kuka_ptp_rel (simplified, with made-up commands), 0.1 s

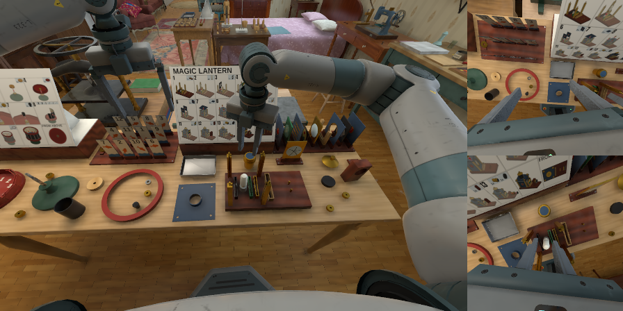R joints 90 28 -80 117 -86 99 119, 503 -81 198, 0 0 -100, -50 -87 0, 38. L joints 105 41 -85 102 -75 102 -107, 583 219 309, 0 0 -100, 18 -98 0, 128. Torso joints 692. Base. Camera 133 -5 605, 65 -5 -76, -8 -100 0

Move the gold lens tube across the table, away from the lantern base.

R: PTP_REL {A1 -0.20, A2 0.33, A3 -0.33, A4 -1.95, A5 -0.69, A6 -0.34, A7 -11.26}
R: GRIP(72.2)
